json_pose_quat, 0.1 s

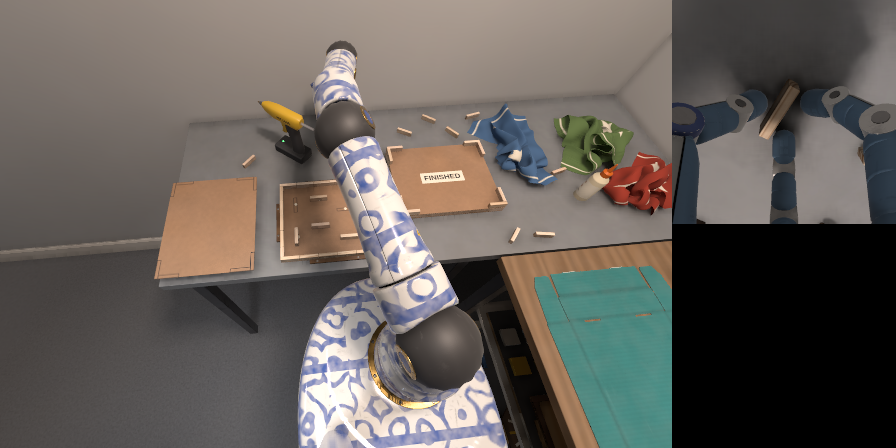R 713 71 20, 10 3 -99, 21 -98 -1, 28, tips 0 -22 146, 19 11 147, -19 11 147. Base. Head -6 60. Camera 6 144 703, 49 -5 -87, -10 -100 0
{"arm": {"position": [0.713, 0.071, 0.020], "rotation": [0.010, -0.993, -0.103, -0.052], "gripper": 0.028, "thumb": [0.000, -0.022, 0.146], "index": [0.019, 0.011, 0.147], "middle": [-0.019, 0.011, 0.147]}, "base": [0.000, 0.000, 0.000], "head": [-0.099, 1.052]}

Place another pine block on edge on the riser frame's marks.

{"arm": {"position": [0.713, 0.071, 0.016], "thumb": [0.000, -0.022, 0.147], "middle": [-0.020, 0.011, 0.147]}}
